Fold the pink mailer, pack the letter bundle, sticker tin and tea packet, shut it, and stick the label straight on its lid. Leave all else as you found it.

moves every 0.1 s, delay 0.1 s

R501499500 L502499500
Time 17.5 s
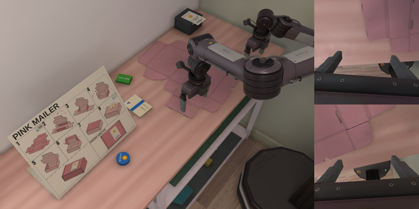C551 R613748524500600500576500565110e699714502 L537740449500600500576500565110e569643388

R501497500 L501496500
R502490500e498490500 L501490500e499491502
R502482500e499481500 L502482500e499482502
R502476499e498477501 L502476499e499478502
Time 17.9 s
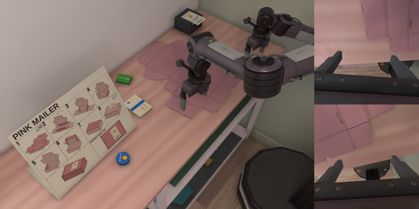C551 R613744525500600500576500565110e699712502 L537737449500600500576500565110e570641388

R502474499e497478501 L502473499e499478501
R501476500e497479501 L502475500e499479502
R501480500e497479501 L502479500e499480503
R501481500e498479500 L501481500e498480503
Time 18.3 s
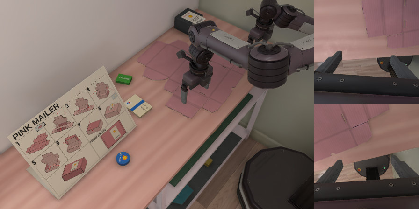C551 R613734524500600500576500565110e698703502 L537726449500600500576500565110e570631388

R502485500e499479500 L501485500e498480504
R502493500e499487500 L502492499e498488504
hold
hold
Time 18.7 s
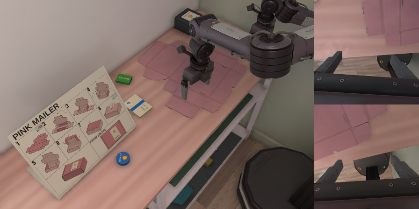C551 R613729524500600500576500565110e699695502 L537721448500600500576500565110e569624388

hold
hold
hold
B504504509
B512511525
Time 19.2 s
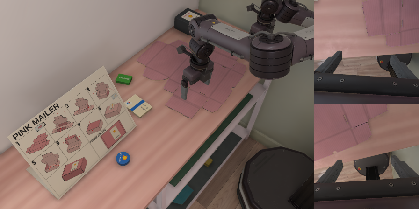C551 R613729524500600500576500565110e699695502 L537721448500600500576500565110e569624388

B520518542
L496503499 B526524554
B528528559
B527527558
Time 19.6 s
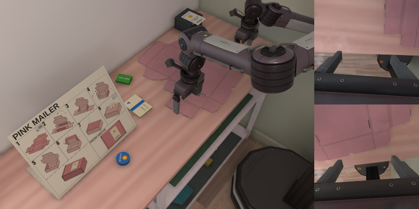C551 R590729514500600500567500575110e681695504 L526721429500600500566500575110e566624376

B523523551
B517516537
B509508519
hold
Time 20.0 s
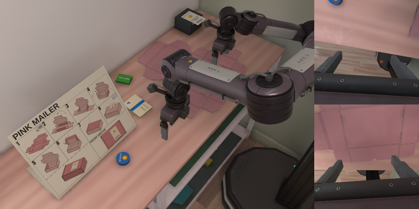C551 R568729499501600500555499583110e658695502 L515722406501600500555499583110e564624358

hold
hold
hold
hold
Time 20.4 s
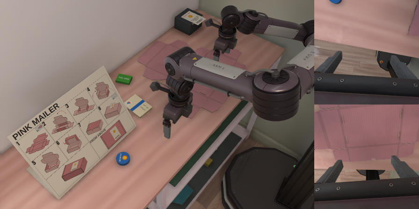C551 R570729501500600500556500583110e658695502 L517720407500600500556500583110e564624357

hold
hold
hold
hold
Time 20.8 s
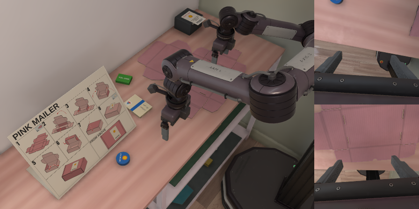C551 R568729500501600500555500583110e657695502 L516721406500600500555500583110e564624357

hold
hold
L499500502500501501500
L498500506500503502500
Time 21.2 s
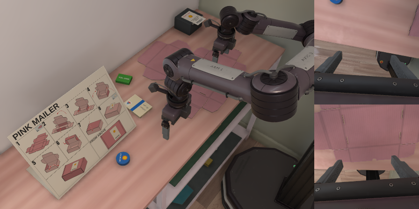C551 R569729500500600500555500583110e657695502 L516721407500600500556500583110e564624357

L496500512500505503500
L495500517501506504500
Re497499500 L493501522501507505500e492505509
L492502527501509507500e491507512
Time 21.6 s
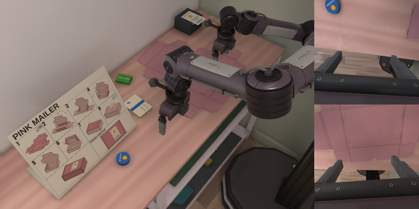C551 R568729500500600500555500583110e657695502 L514722412495600501562502579110e562624359

L493503532502511508500e490507514
L493503538503512508500e490508514
L495504544504512508500e489512517
L498504550505513509500e490515517
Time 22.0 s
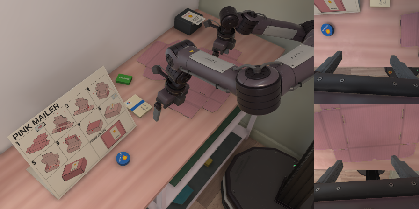C551 R568729500500600500555500583110e657695502 L510724428484599506574508567110e558627364

L502504555506513509500e491518517
L506504559507512509500e492522518
L509503562508511509500e493525520
L513501564509510509500e496528518
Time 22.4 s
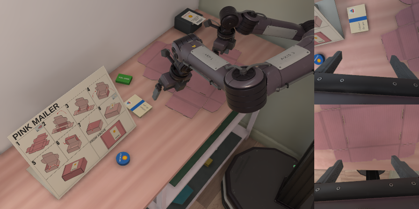C551 R568729500500600500555500583110e657695502 L511726453474595519584513553110e554635372

L517499564511508509500e499530519
L520498561512506508500e503533517
L521496557512503506500e507537517
L521494551512499505500e511538516
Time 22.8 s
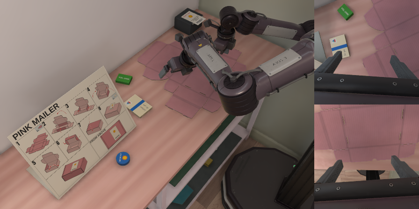C551 R568729500500600500555500583110e657695502 L518726481466586538588515546110e554648380

L519493543512496504500e515539514
L516493534511494503500e520540511
L512494524509491501500e524539510
L508497513508487499500e528537508
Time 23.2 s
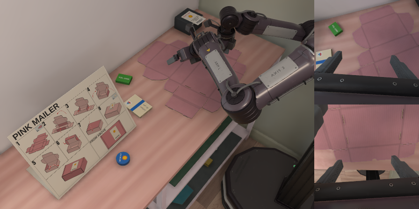C551 R568729500500600500555500583110e657695502 L525724498459577548583511554110e560665386

L504501502506485498500e532535506
L502506492504483496500e535533505
L502508484502483494500e538531505
L503507479499484494500e541529508
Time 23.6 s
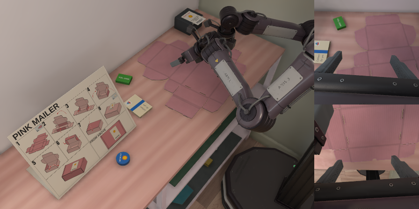C551 R568729500500600500555500583110e657695502 L526725498452576543568501573110e575681388

L505504478497487494500e542526512
L507502478496490493500e541522515
L507502477495493492500e539518517
L509506474495495492500e537514517
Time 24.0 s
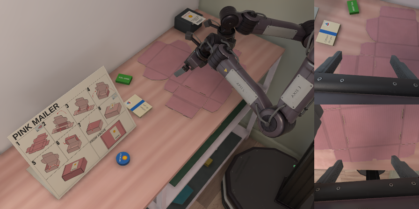C551 R569729500500600500555500583110e657695502 L528727488454583531554498584110e594693392

L514512469494496491500e537511514
L521521466492497489500e537507511
L528527468491500488500e534504507
L533530473492502489500e529502503
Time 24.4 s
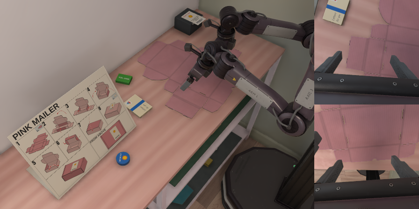C551 R568729500500600500555500583110e657695502 L535735473467592520549499587110e612698398

L532528479493503491500e523500500
L529523483494504492500
L525518487496503493500
L519514490497502495500
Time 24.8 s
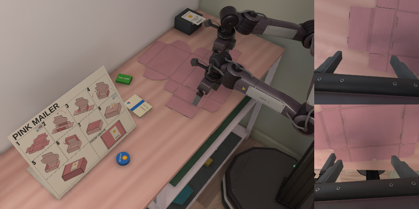C551 R569729500500600500555500583110e657695502 L548747464481597512554500584110e624698398

L513509494498502497500
L507503497499501498500
hold
hold
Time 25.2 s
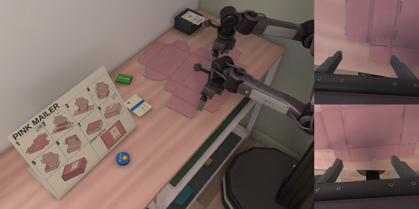C551 R568729500500600500555500583110e657695502 L552750462486599510555499583110e628698398

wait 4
L502499501
hold
hold
hold
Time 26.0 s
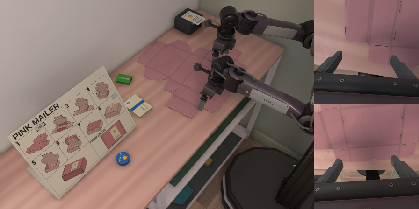C551 R568729500500600500555500583110e657695502 L553750462486599510555500583110e628698398

R502516514 L501506499499500499460
R502532528 L502512498498500499460
R503539533 L502514499498501498460
R502537533 L502514499
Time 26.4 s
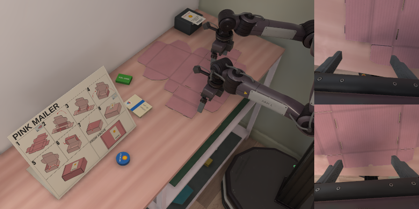C551 R569738508501600500555500583110e658695503 L553754461487599508556500583109e627698397

R503537533 L502514498499500498460
R503537532 L502514497498500498460
R503537531 L501514498498500498460
R502535530 L502513498499500498460
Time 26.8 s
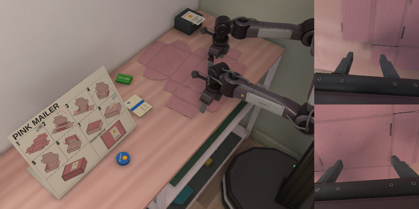C551 R570756522501600500555500583110e659696506 L553760460491599506556500583053e625698398

R501528520 L502511499499500499460
R501520508 L501509500499500500469
R502516502 L501509499500500500500
R501513500 L501507499
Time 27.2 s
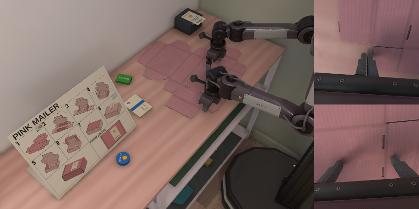C551 R570768530501600500555500583110e656695508 L553765460492600504556501583000e623698398

R501507500 L501504499
hold
R501507500500501500500
hold
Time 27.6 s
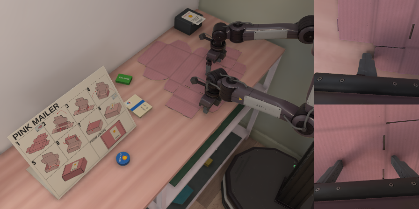C551 R570769530500600500555500583110e655694509 L553767460492600505556500583000e623698397

hold
hold
L500500501
hold
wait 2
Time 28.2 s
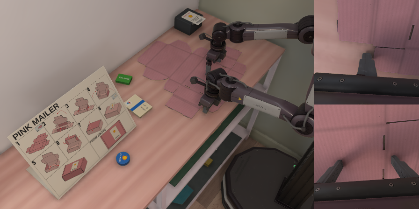C551 R570769530500600500555500583110e655694509 L553767460492600505556500583000e622698398

L501504502
L501507504
L502505505
L504500506
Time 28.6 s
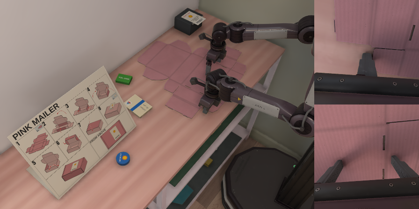C551 R570769530500600500555500583110e655694509 L554769461492600504556501583000e621698398

L504496506
L501492503
L502487504
L503484505
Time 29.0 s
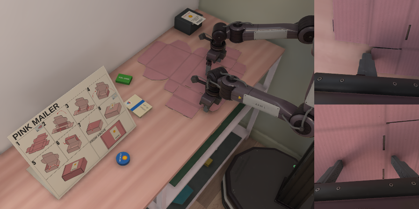C551 R570769530500600500555500583110e655694509 L554767462492600504556501583000e621698398

L504483507
L504485507
L500500501
L495516494
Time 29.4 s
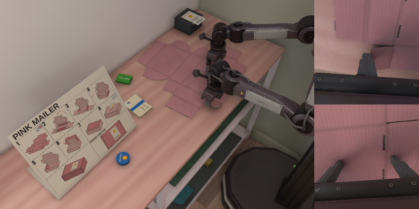C551 R570769530500600500555500583110e655694509 L555761463492600504556501583000e623699399

L495521493
L497517496
L501509501
L503501504
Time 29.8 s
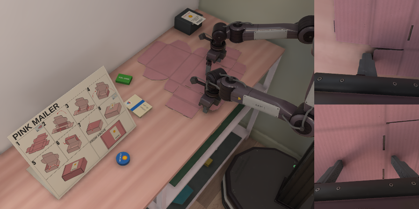C551 R570769530500600500555500583110e655694509 L554769461493600505556500583000e622698398

L503493505
L503485505
L506480509
L508478513
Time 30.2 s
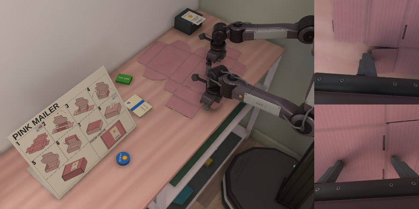C551 R570769530500600500555500583110e655694509 L555765463492600504556501583000e622698398

L511479518
L514482522
L516488525
L517493525
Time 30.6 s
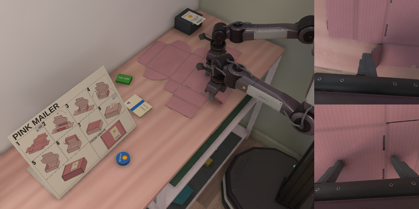C551 R570769530500600500555500583110e655694509 L560756470492600505556501583000e623699400

L516499525
L516505524
L515512523
L514518520
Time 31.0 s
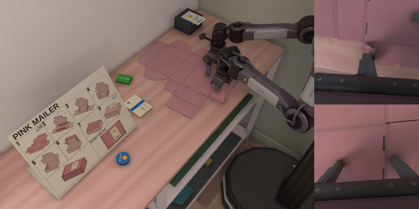C551 R570769530500600500555500583110e655694509 L567757481492600504556501583000e619699402

L510522515
L507522510
L504519505
L502514502
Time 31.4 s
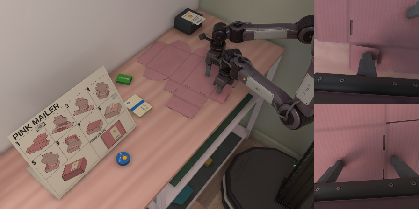C551 R570769530500600500555500583110e655694509 L571766487492600504556501583000e615699404

hold
L499504500
L493488495
L484471491
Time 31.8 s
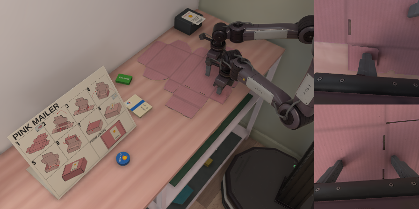C551 R570769530500600500555500583110e655694509 L571766487493600505556500583000e614699405

L473470495
L466480502
L459491509500500501500
L454498513501500501500
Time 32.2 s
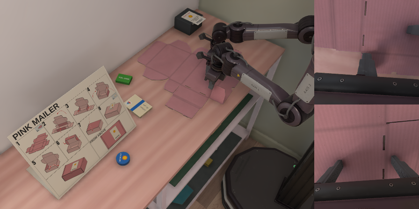C551 R570769530500600500555500583110e655694509 L558756486492600505556500583000e615699409

L452503510501500501500
L452505506501500502500
L452508501502500503500
L452510497502500503500
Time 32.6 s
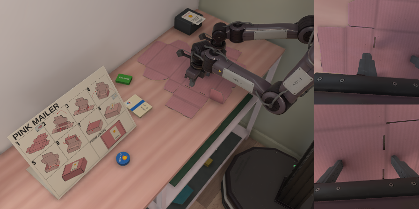C551 R570769530500600500555500583110e655694509 L537757490490599506556500583000e603697419

L452512495502500503500
L454512496502500503500
L464515497
L475517497501500502500
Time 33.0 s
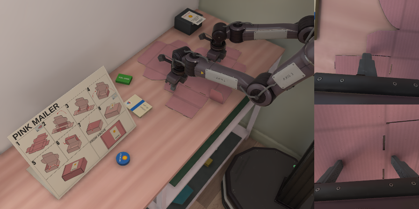C551 R570769530500600500555500583110e656694509 L516763489487599509556500583000e590692424

L488512498
hold
hold
hold
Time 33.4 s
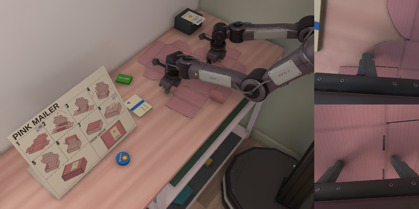C551 R570769530500600500555500583110e656694509 L512767488486598510556500583000e585689426

L501504502500499500500
L502507503
L504504505
L505500506
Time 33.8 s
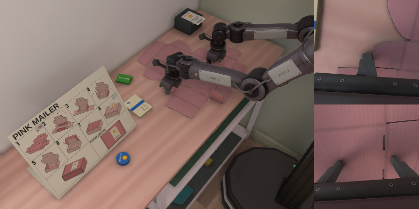C551 R570769530500600500555500583110e656694509 L512769489485598510555500583000e585688426

L504497505
L502492503
L503488504
L504485505
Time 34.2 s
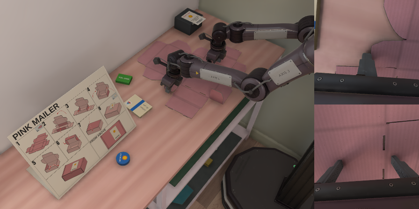C551 R570769530500600500555500583110e656694509 L513767490485598509555500583000e585689427

L505483507
L505485507
L501500501
L496517493
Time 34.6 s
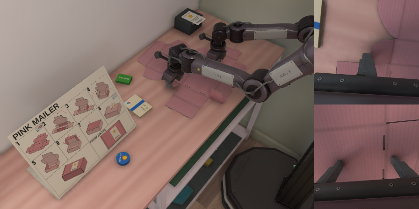C551 R570769530500600500555500583110e656694509 L514760491485598509555500583000e587690426

L495522492
L497517496
L501509501
L504501505
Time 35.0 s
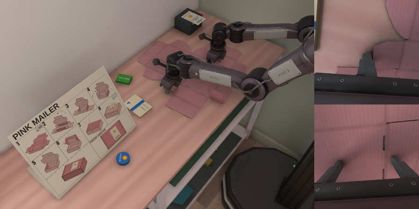C551 R570769530500600500555500583110e656694509 L512769489485598510556500583000e585688427

L504493505
L504486505
L506481509
L509478513
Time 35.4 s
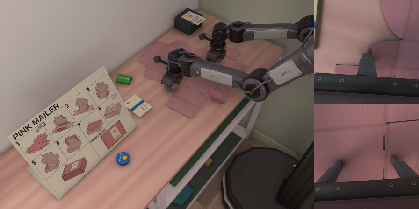C551 R570769530500600500555500583110e656694509 L513764491485598510555500583000e586689427

L513479517
L516483520
L518489523499500498500
L519493524498500497500
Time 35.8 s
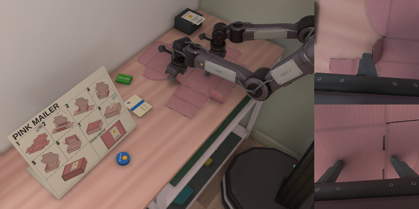C551 R570769530500600500555500583110e656694509 L519756498486599509555500583000e589690428

L518499525498500497500
L517505524
L515512523500500500500
L513518520
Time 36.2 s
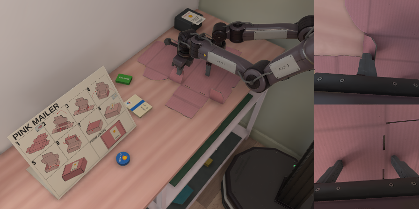C551 R570769530500600500555500583110e656694509 L527757509489599507555500583000e589688435

L510521515
L507522510
L504519505
L502513502
